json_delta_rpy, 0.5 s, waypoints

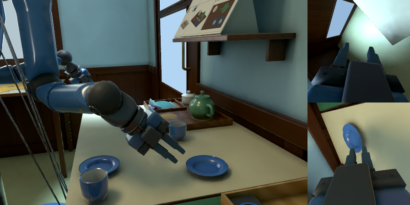R 250 -597 819, 64 -32 -69, -64 26 -72, 18. L 412 176 844, 55 0 -83, -83 0 -55, 50. Base. Camera -141 -984 1088, 63 74 -24, 76 -65 -3

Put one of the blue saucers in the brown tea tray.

{"right": {"position": {"x": 18.1, "y": -14.2, "z": -29.3}, "rotation": {"roll": 1.8, "pitch": -0.7, "yaw": -2.6}}, "left": {"position": {"x": 0.2, "y": 0.3, "z": -0.1}, "rotation": {"roll": -0.1, "pitch": 0.1, "yaw": 0.0}}}
